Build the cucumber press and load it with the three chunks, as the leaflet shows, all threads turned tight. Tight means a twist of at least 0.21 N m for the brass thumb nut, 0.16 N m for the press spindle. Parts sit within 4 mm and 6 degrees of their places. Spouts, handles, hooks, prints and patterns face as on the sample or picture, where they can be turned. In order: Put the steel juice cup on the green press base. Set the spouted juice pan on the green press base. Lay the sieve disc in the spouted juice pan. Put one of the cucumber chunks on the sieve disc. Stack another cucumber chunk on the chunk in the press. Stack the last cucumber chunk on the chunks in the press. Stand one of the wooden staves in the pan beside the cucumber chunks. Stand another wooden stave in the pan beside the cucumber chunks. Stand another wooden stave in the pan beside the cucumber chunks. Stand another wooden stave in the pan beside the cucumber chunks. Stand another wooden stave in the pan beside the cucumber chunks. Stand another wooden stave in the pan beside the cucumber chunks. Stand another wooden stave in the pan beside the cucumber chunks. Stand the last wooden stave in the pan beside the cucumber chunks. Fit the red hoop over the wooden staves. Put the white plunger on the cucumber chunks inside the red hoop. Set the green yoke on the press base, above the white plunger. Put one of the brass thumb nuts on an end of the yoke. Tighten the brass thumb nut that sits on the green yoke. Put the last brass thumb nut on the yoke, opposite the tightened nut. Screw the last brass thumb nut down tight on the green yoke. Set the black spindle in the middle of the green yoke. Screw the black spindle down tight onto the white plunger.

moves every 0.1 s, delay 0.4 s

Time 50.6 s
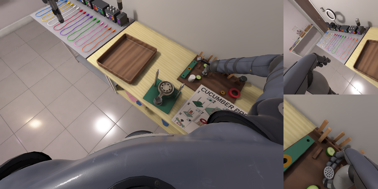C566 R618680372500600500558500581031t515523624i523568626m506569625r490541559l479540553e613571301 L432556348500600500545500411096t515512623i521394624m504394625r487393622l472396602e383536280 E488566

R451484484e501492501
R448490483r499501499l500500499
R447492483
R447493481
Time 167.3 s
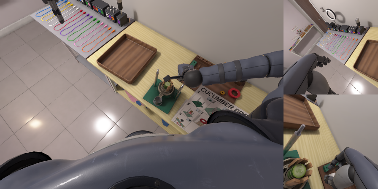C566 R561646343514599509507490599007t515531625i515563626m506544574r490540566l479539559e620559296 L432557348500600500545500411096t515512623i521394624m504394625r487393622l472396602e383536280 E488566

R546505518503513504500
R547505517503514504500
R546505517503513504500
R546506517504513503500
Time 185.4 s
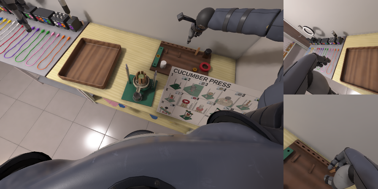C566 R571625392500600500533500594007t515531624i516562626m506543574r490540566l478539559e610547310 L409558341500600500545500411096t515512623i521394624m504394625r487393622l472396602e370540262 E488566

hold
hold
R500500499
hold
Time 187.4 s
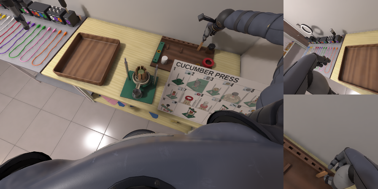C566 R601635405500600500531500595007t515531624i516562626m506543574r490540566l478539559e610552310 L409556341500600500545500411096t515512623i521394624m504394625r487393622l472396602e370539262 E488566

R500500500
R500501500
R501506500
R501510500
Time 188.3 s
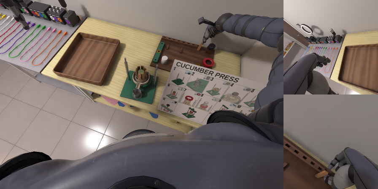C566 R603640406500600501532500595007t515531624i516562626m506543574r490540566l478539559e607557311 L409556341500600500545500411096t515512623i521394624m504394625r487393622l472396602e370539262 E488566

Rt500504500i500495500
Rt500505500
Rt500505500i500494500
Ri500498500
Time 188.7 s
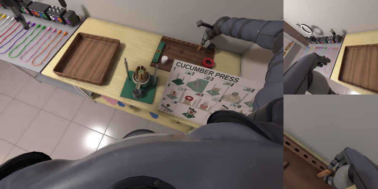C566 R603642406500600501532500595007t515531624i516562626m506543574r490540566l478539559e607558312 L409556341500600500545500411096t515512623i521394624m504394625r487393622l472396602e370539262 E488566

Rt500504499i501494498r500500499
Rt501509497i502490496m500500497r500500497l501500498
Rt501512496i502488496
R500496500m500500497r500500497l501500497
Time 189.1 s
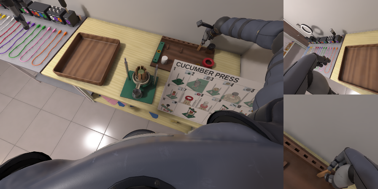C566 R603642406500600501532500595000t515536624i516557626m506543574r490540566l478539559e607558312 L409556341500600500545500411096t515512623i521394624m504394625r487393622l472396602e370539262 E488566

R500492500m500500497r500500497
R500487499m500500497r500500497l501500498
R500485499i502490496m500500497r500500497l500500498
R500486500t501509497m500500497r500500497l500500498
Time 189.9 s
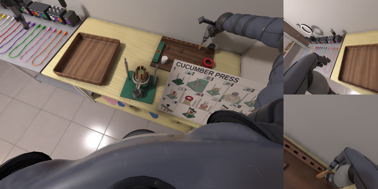C566 R603637406500600501532499595000t515537624i517554625m506544568r490540560l479539555e608555311 L409556341500600500545500411096t515512623i521394624m504394625r487393622l472396602e370539262 E488566

Rt501508497i501492497r499501499l500501499
Rt501507498m500501499
Ri501493498r500502499
R500499500
Rt501508497i501493497r500501500
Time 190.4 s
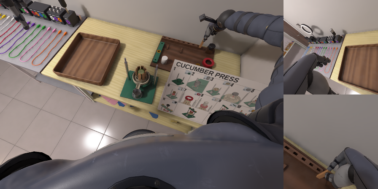C566 R603635406500600501532500595000t515537624i516554625m507544563r490541557l479540552e609554310 L409556341500600500545500411096t515512623i521394624m504394625r487393622l472396602e370539262 E488566

Rt501507498i501494497
Rt501505498i501495498m500500501
Rt501508498i501493498r500500501l500500501
Rt502510497i502490497
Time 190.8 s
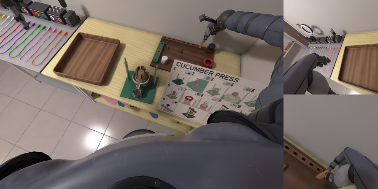C566 R603635406500600501532500595000t515537624i516554626m507545563r490543556l478541551e609554310 L409556341500600500545500411096t515512623i521394624m504394625r487393622l472396602e370539262 E488566

R500496500i502489496r499500500l500501500e500496501
R500489500t502510497m500500499r500500499e502492499
R500477500t501509497i501490496e505488497
R500465499i501491497
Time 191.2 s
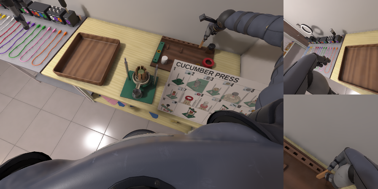C566 R603635406500600501532500595000t515537624i516555626m507545564r490543557l478541552e609554310 L409556341500600500545500411096t515512623i521394624m504394625r487393622l472396602e370539262 E488566

R497454498l501500499
R493449495
R483452490500501500500
R472462482500503500500t501508498i501492497
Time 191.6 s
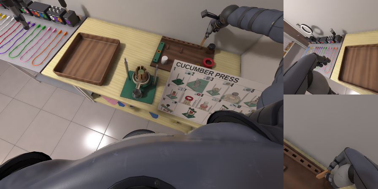C566 R603628406500600501532499595000t515537624i516554625m507545563r490543556l478542552e610551309 L409556341500600500545500411096t515512623i521394624m504394625r487393622l472396602e370539262 E488566

R462475476500503500500t501507498e506488493
R455488472500504500500i501493497e502490497
R452497470500504500500t501507498i501494498m500500501l500499501e498494502
R452500469500504499500r500500501
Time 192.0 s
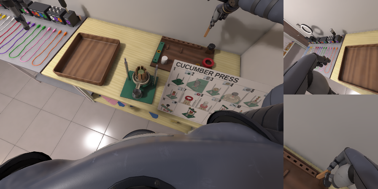C566 R596607402500600501534499594000t515537624i516555626m507545563r490543556l478542551e616543304 L409556341500600500545500411096t515512623i521394624m504394625r487393622l472396602e370539262 E488566

R452501470500504500500t501509497i501491497
R451501469499504500500r499500500
R451501469499505500500i501491497m500500499e485495515
R452500470500506500500t501507498i501492497l500501499e481494518
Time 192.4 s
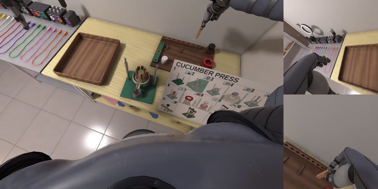C566 R576603389501600502540498592000t515537624i516555625m507545563r490543556l478541551e616540303 L409556341500600500545500411096t515512623i521394624m504394625r487393622l472396602e370539262 E488566

R452500470500507500500e476495521
R451501470500508500500e469498525
R452501470500511500500i501493498m500500501l501500500e462497527
R452500470500513500500
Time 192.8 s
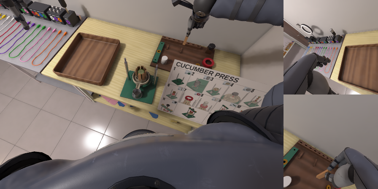C566 R558603378501600502545498589000t515537624i516555626m507545563r490542557l478541552e612539307 L409556341500600500545500411096t515512623i521394624m504394625r487393622l472396602e370538262 E488566

R452500469500514499500
R451500469500515499500e446503525
R451500469500515500500t501506499i501494498l500499501e441490520
R451500470500515500500t502504499i501495498m500499501r500500501e436480515
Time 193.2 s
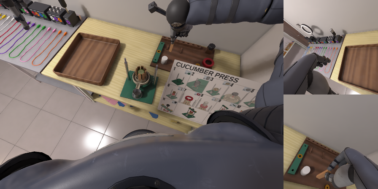C566 R538604365501600503557497582000t515537624i516555626m507545563r489542556l478542551e600538317 L409556341500600500545500411096t515512623i521394624m504394625r487393622l472396602e370538262 E488566

R452500470500516500500t501504499i500496499m500499502r500499502l501499502e433476509
R452501470500516500500t501503499i500497499m500499503r500499503l501499503e430476502
R455507471500515500500i500497499m500500504r500499503e438492499
R459514474500514500500t500502499i500497499r500499503l501499503e446510498
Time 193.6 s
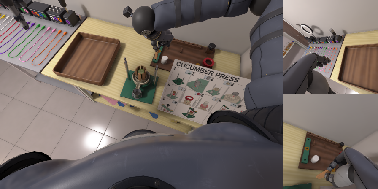C566 R517603352503600503573496568000t515537624i516555626m507545564r489542557l478541551e577536327 L409556341500600500545500411096t515512623i521394624m504394625r487393622l472396602e370538262 E488566

R469525481500510500500i500498499m500500503r500500503e460523499
R483535489500505500500e476527500
R495538496t500506498i501495498e487524500
R502532500t501509497i502491497m500500498r500500498l500501499
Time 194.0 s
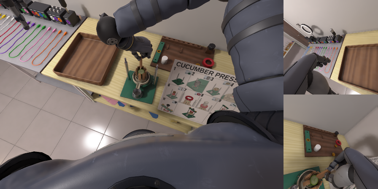C566 R498606340504600503587495550000t516536624i516555626m507544568r490541560l478540554e550529330 L409556341500600500545500411096t515512623i521394624m504394625r487393622l472396602e371539262 E488566

R505521503t501511496i502489496m500500497l500500498
R508511505500501500500t501511497i502489496r500500497l500501498
R507505504m500500497r500501497l501501498
R504501502m500500497l501501498
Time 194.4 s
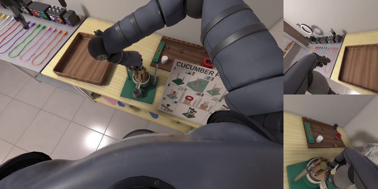C566 R491619336505600503590494543000t516537624i516555625m507544570r490541562l479539556e537538329 L409556341500600500545500411096t515512623i521394624m504394625r487393622l472396602e371538262 E488566

Ri501489496m500500497r500501497l500501498
hold
Rt501509497i501490497m500501498r500501498l500501498
R500499500t501508497i501491497
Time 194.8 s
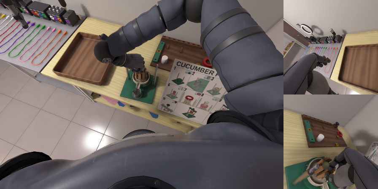C566 R494623337505600503590494542000t516538624i517555625m507544566r490542559l479541554e538542330 L409555341500600500545500411096t515512623i521394624m504394625r487393622l472396602e371538262 E488566

R500498500t501507498i501492497
R501498499499499500500t501505499i501494498m500500501l500500501
R501499498499499499500t501505499m500499502r500499501l501499502
R501499499500499499500i501495498m500499502r500499502
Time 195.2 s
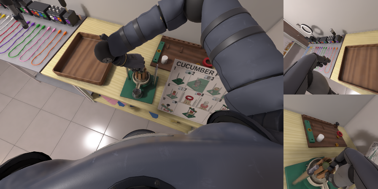C566 R494623337505600503590494542000t516538624i516555626m507545563r490543556l478542551e538541330 L409555341500600500545500411096t515512623i521394624m504394625r487393622l472396602e371538262 E488566

R500500499t501504499i501496499m500500502r500499502l501499502
Ri500497499m500500503r500499502l500499502
Rt500503499r500499502l500499502
Rm500499503r500500502
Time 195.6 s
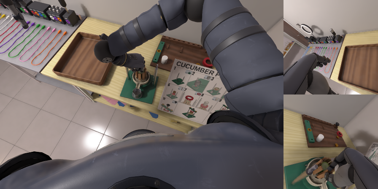C566 R494623337506600502590494543000t516537625i516555626m507544564r490542557l478541552e538541330 L409555341500600500545500411096t515512623i521394624m504394625r487393622l472396602e371538262 E488566

Rt500502499i500498499r500500502l501500502
R500502500500499500500i500497499m499500502r500500502
R500503500t501505499i501495499
R500503500500498500500t501509497i501491497m500500499r500500499l500500499
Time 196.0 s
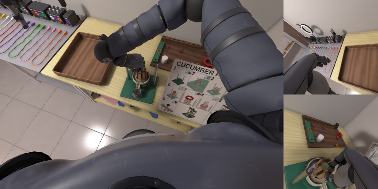C566 R494623337506600502590494544000t516537624i516555626m507544567r490541560l478540554e538541330 L409555341500600500545500411096t515512623i521394624m504394625r487393622l472396602e371538262 E488566

R500503500t501511496i502489496m500500497r500500497l500500498
R500504500500498500500t501508497i501492497
Rt501507498i501494498m500500497r500501497l500501498
Ri501493498l500501498
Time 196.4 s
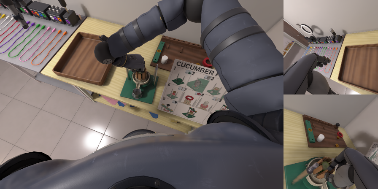C566 R494624337506600503589494545000t516537624i516555626m506544569r490541561l479540556e538542330 L409555341500600500545500411096t515512623i521394624m504394625r487393622l472396602e371538262 E488566

Rt501509497i501492497m500501498
Rm500501498r499501498l500501498
Rt501507498i501493498
R501501500
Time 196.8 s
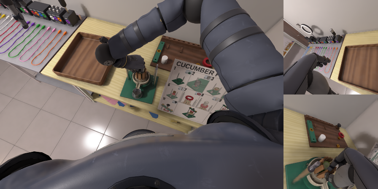C566 R494625337506600503588494547000t516537624i516554625m506544566r490542558l478541553e538542330 L409555341500600500545500411096t515512623i521394624m504394625r487393622l472396602e371538262 E488566

R501503500t501508498i502492497
R500505499t501507498i501493497
R500505499t501506498i501495498m500500501r500500501l501499501
R500504500t500503499i500498499l500500501
Rt500499500i500499500m500500499r500500499l500501500
Rt500498500i500501500m500500499r500500499l500501499
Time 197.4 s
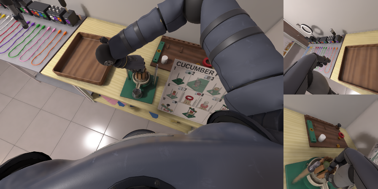C566 R494626337506600503588494547000t516537624i517554626m506545564r490543556l478542551e538543330 L409555341500600500545500411096t515512623i521394624m504394625r487393622l472396602e371538262 E488566

Rt500497500i500502500
Rt500497500i500504500
Rt500497500
Rt500499500i499504500m500498503r500500503l501498503
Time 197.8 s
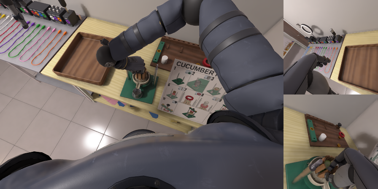C566 R494627337506600503588494547000t516536624i516555626m506545564r490543556l478542551e538544330 L409555341500600500545500411096t515512623i521394624m504394625r487393622l472396602e371538262 E488566

Ri499503500m500499504r500499504l501497504
Rm500499508r500498507l500499503
Rr500499504l501498503
Rm500500505r500501503l501498503
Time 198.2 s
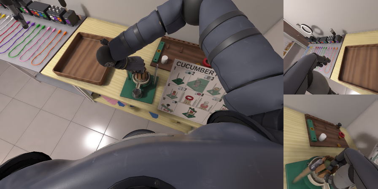C566 R494627337506600503588494547005t515532624i516559626m506545564r490543556l478542551e538544330 L409555341500600500545500411096t515512623i521394624m504394625r487393622l472396602e371538262 E488566

Rr500500502
Rm500500502r500500502l500500502
hold
R500497500r500500502
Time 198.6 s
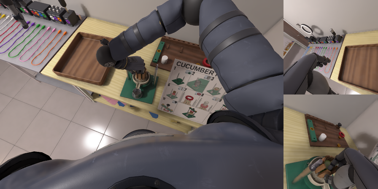C566 R494627337506600503588494547005t515532624i516561626m506543571r490541562l478540555e538544330 L409555341500600500545500411096t515512623i521394624m504394625r487393622l472396602e371538262 E488566

R500490500r500499501l500501501
R500484500t500492500i500508500r500499501
R501482501t500483500i500517500
R503486508t500476500i500524500l501500501
R505493519500501500500t500474500i500526500
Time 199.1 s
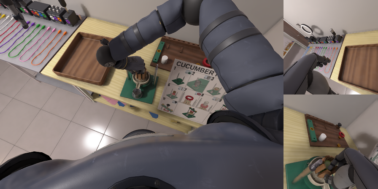C566 R494627337506600503588494547005t515532624i515561626m506543574r490541565l478538558e538543330 L409555341500600500545500411096t515512623i521394624m504394625r487393622l472396602e371538262 E488566

R510501532t500480500i500518500e510498502
R516508542500502501500e513500502 L500500501e500500501
R526512542500502501500t500496500e519503503
R538513535500502501500e531505503
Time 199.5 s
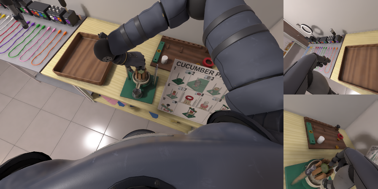C566 R495620339506600503588494547035t515513625i515582626m506543574r490540566l479539559e541539330 L409555341500600500545500411096t515512623i521394624m504394625r487393622l472396602e371538262 E488566

R547511526500502501500e538501502
R553511517e542499500
R554510511500501501500e542499498
R554511508500502501500
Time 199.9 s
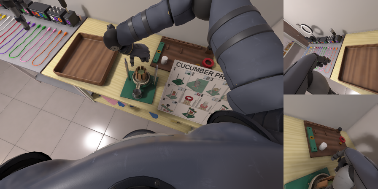C566 R501624354505600502589494544058t515497625i515596626m506543574r490540566l479539560e546541331 L409557341500600500545500411096t515512623i521394624m504394625r487393622l472396602e371539262 E488566

R554512508500502501500e548508492
R555511509500502500500e549513489
R555512509499502500500e548516486
R555511509500502501500
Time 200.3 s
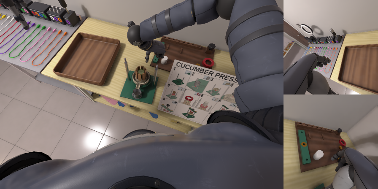C566 R522628362504600502590496543057t515497625i515596626m506543574r490540566l479539560e563541331 L409556341500600501545500411096t515512623i521394624m504394625r487393622l472396602e370539262 E488566

R555511508
R554510508500502500500
R554511508500502500500e535510479
R555511509500502500500e532509479
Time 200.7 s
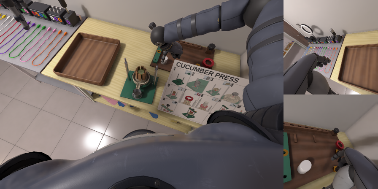C566 R545633366503600501592497540057t515497625i515596626m506543574r490540566l479539560e583545326 L409556341500600500545500411096t515512623i521394624m504394625r487393622l472396602e371539262 E488566

R556511509500502501500e527504481
R555511509500502501500e522503483
R554511509e519503484
R554511509500502500500e515502486
